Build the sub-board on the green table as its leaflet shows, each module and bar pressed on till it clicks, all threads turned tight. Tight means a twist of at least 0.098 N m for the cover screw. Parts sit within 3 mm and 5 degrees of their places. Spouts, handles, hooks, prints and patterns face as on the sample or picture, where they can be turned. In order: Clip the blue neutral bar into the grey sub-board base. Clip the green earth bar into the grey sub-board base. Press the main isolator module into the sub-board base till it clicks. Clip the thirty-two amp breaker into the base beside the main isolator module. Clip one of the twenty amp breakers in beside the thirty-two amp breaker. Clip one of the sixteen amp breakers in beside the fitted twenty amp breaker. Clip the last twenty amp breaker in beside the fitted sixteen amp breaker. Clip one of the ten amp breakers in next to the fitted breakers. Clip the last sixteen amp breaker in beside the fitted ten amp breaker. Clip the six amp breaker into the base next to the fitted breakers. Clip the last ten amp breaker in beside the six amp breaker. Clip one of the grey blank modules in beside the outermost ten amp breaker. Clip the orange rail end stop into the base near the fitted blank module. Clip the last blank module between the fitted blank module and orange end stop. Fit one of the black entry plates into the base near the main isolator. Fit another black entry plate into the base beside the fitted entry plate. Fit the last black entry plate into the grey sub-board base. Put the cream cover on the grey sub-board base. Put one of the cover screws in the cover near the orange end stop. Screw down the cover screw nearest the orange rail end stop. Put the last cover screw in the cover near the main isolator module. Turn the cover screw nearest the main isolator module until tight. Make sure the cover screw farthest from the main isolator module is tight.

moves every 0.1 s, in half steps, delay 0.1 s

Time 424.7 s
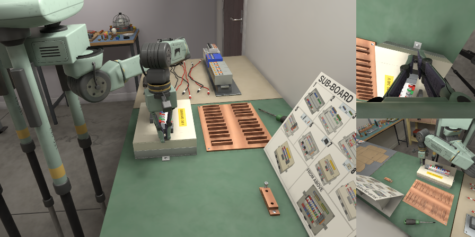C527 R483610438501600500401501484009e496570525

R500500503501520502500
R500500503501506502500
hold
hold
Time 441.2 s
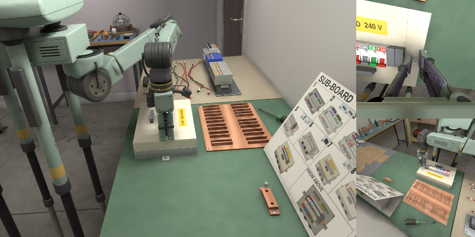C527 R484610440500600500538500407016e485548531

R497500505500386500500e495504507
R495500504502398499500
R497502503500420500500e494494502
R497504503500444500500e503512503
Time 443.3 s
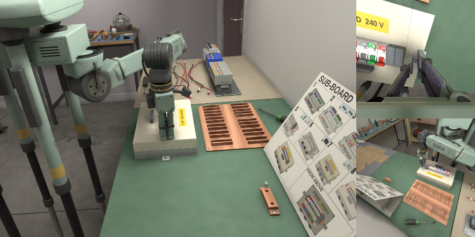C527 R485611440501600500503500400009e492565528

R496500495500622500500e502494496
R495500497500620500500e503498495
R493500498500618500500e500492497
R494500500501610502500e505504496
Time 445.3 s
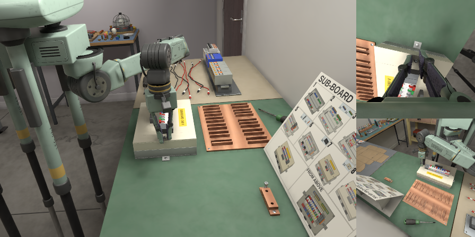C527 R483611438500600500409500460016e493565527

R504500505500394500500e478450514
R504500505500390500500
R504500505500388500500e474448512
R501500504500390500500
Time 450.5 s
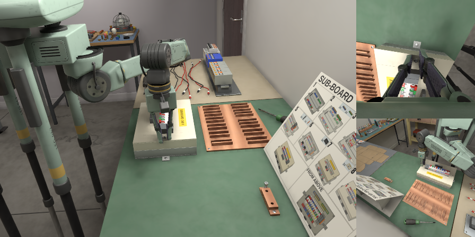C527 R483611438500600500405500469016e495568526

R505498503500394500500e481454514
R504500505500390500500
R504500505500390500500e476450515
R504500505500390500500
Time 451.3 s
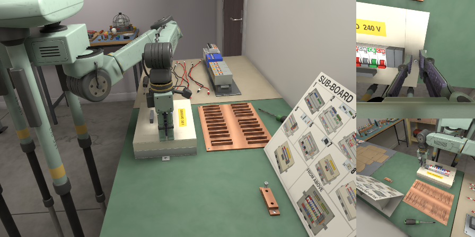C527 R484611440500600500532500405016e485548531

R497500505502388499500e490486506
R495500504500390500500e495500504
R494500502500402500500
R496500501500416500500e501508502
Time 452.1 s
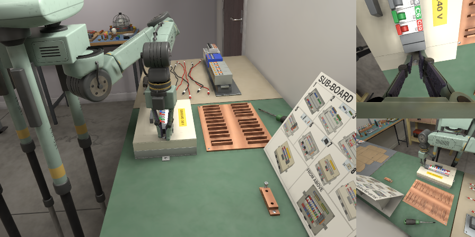C527 R483611441500600500599500485010e484548532

hold
hold
hold
hold
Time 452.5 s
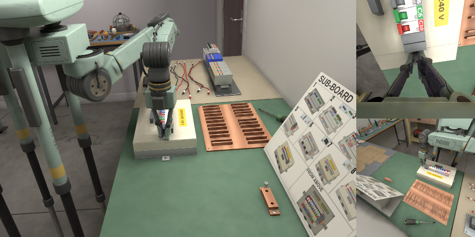C527 R483611441500600500599500485009e484548532

hold
R500500500500504500500
R500500500500516500500
R502500499500534500500
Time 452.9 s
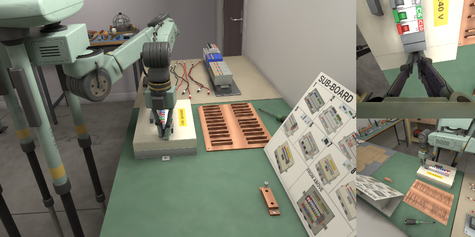C527 R483611441500600500598500480009e484549532

R503500497500564500500e517530496
R503500497500590500500
R505500496500606500500e525550492
R503500495500610500500
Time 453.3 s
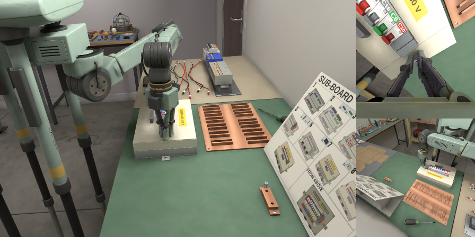C527 R484611441500600500571500430009e488557531

R500500494500612500500e524548487
R500500494498612501500e518540487
R499500496498610501500e506512492
R498500494498612501500e508514493
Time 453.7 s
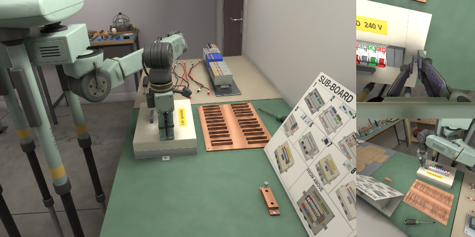C527 R485611440500600500498500400009e492564529

R496500495500610500500e503496495
R495500497500612500500e505504493
R495500497501610502500e502490496
R493500498501608502500e505500496
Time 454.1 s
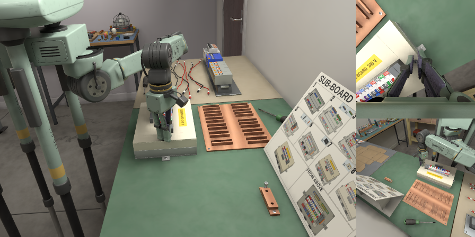C527 R484611438501600500426500432009e493564527

R494500500501596502500
R494500502501584502500e512534495
R497500503501560502500
R497500503500536500500
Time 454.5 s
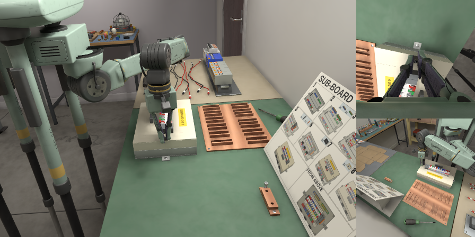C527 R483611438500600500401500485009e495569525

R498500504500518500500
hold
hold
R500500503501498502510
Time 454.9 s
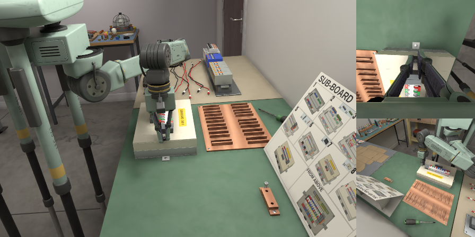C527 R483611438501600499400500494009e495570525

R500500503501498502507
hold
hold
R500500500502496499500
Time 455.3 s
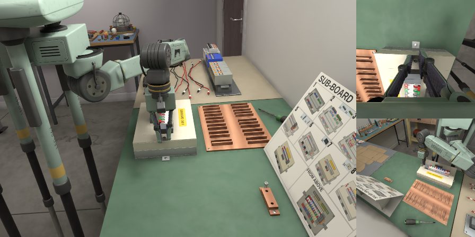C527 R483611438500600500400500493016e495570526

R501500502500484500500
R503500500500466500500e492478507
R504500502500436500500
R504500502500410500500e484458512
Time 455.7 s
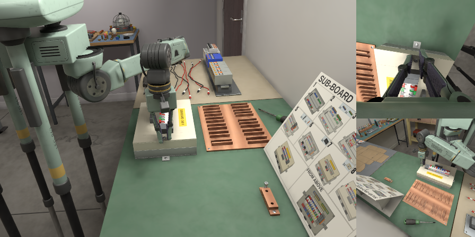C527 R483611438500600500405500469016e494566527

R505500503500394500500
R504500505500388500500e476448513
R504500505500390500500
R502500506500388500500e474448510
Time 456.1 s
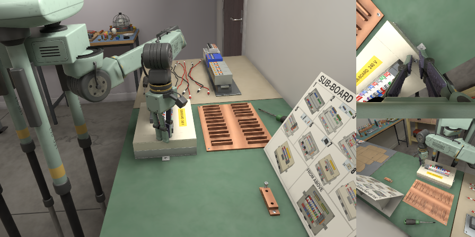C527 R484611439500600500454500411016e490556529

R502498506500388500500
R501498507500388500500e470446508
R498500507500386500500e481474509
R497500505500388500500e491492505
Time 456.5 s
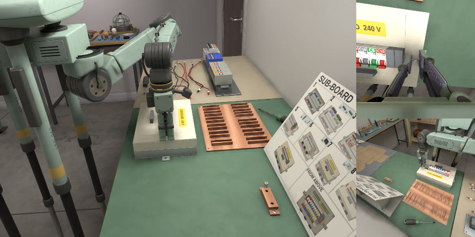C527 R484611440500600500533500406016e485547531

R495500504500390500500e498506504
R495500504500390500500e493494504
R495500504500402500500e498506504
R497500503500416500500
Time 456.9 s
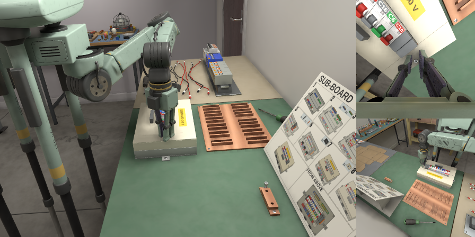C527 R483611441500600500589500454016e484547532

R498502501500440500500
R498500501501462502484e502500499
R497500500501482502500
R500500500500494500500
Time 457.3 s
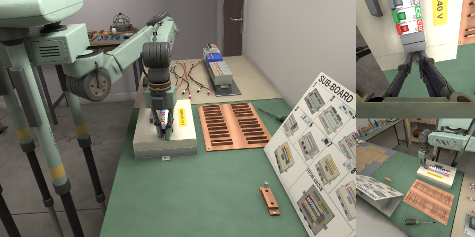C527 R483611441499600500599501484012e484547532

hold
R500500500
hold
hold
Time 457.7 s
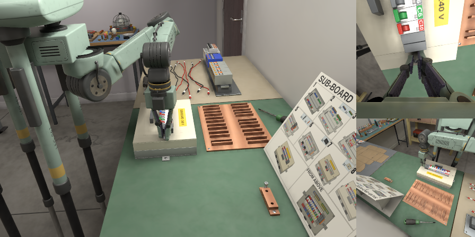C527 R483611441500600500599500485009e484547532

hold
R500500500500502500500
R500500500500516500500
R502500499500536500500
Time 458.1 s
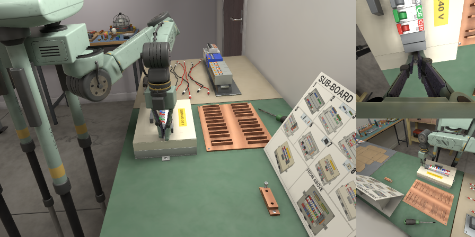C527 R483611441500600500598500480009e484548532

R504500499500564500500
R503500497500588500500e522544494
R505500496500606500500
R503500495500610500500e525550489
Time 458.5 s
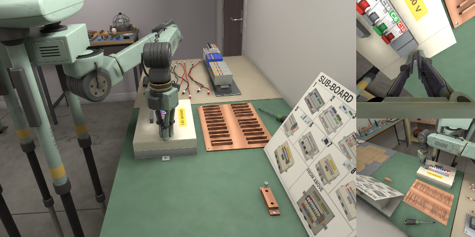C527 R484611441500600500571500429009e488557531

R502500496498612501500
R500500494498612501500e518542490
R499500496498610501500e506510492
R498500494500610500500e508506493
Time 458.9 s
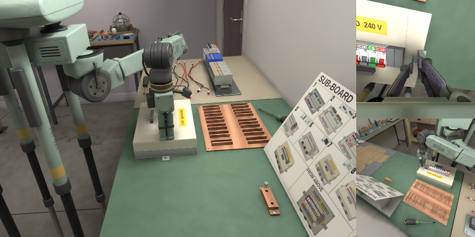C527 R485611440500600500498500400009e492564528

R496500495500610500500e503496495
R496500495500610500500e505502496
R495500497500610500500e500492497
R493500498501610502500e505500496
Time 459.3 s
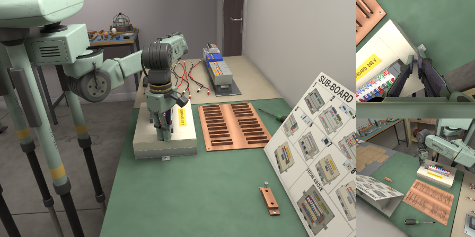C527 R484611438501600500427500432009e493564527

R494500500501598502500
R496500501501582502500e512532492
R497500503501560502500
R497500503500538500500
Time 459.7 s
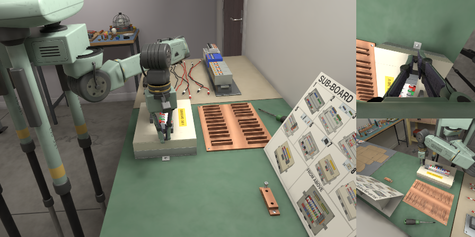C527 R483611438500600500401500486009e495569525

R500500503500516500500
R500500503
hold
hold
R500500503501500502510
